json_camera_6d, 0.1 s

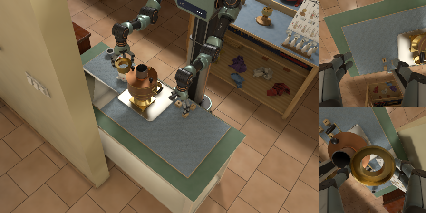R -218 -259 1732, -3 61 79, -94 25 -23, 93, tips 0 -57 146, 12 53 147, -12 53 147. L 110 -6 1622, -4 61 79, -57 -66 49, 92, tips 0 55 145, 12 -55 146, -12 -54 147. Base. Camera 1664, 4 -61 -80
{"right": {"position": [-0.218, -0.259, 1.732], "rotation": [0.337, 0.755, -0.562, -0.941, 0.249, -0.230], "gripper": 0.093, "thumb": [0.000, -0.057, 0.146], "index": [0.012, 0.053, 0.147], "middle": [-0.012, 0.053, 0.147]}, "left": {"position": [0.110, -0.006, 1.622], "rotation": [-0.823, 0.430, -0.371, -0.567, -0.663, 0.489], "gripper": 0.092, "thumb": [0.000, 0.055, 0.145], "index": [0.012, -0.055, 0.146], "middle": [-0.012, -0.054, 0.147]}, "base": [0.000, 0.000, 0.000]}

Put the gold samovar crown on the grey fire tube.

{"right": {"position": [-0.216, -0.260, 1.730], "rotation": [0.337, 0.756, -0.562, -0.941, 0.248, -0.231], "gripper": 0.078, "thumb": [0.000, -0.032, 0.145], "index": [0.012, 0.035, 0.146], "middle": [-0.012, 0.034, 0.146]}, "left": {"position": [0.111, -0.006, 1.622], "rotation": [-0.823, 0.429, -0.372, -0.567, -0.664, 0.488], "gripper": 0.092, "thumb": [0.000, 0.056, 0.145], "index": [0.012, -0.055, 0.146], "middle": [-0.012, -0.055, 0.147]}, "base": [-0.047, 0.024, -0.001]}
